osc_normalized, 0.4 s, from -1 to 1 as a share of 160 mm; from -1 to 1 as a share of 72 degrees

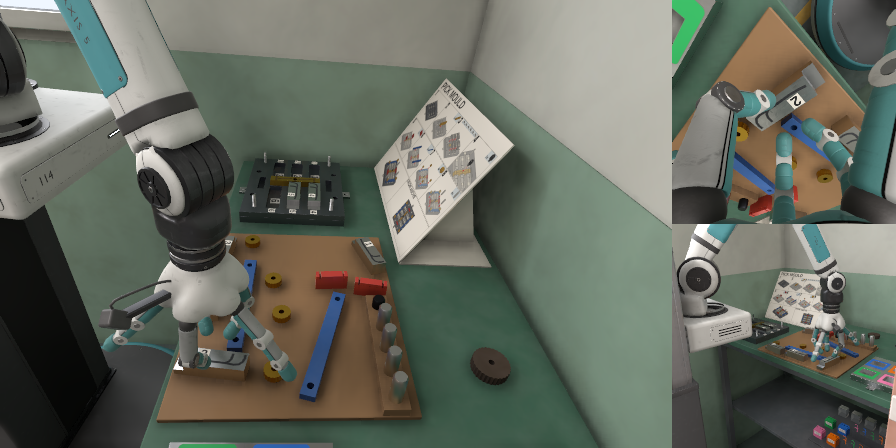R 438 -183 65, -1 1 -100, 4 100 1, 37, tips 0 -27 147, 113 -37 129, 16 22 146, -16 22 146, -113 -37 129. Base. Camera 601 -517 502, -3 83 -56, 99 9 8

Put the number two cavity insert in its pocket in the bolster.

[-0.001, -0.007, -0.015, 0.000, -0.005, 0.003, 0.53, 0.000, 0.000, 0.000, 0.000, 0.000, 0.000, 0.000, 0.000, 0.000, 0.000, 0.000, 0.000, 0.000, 0.000, 0.000, 0.000, 0.000, 0.000]
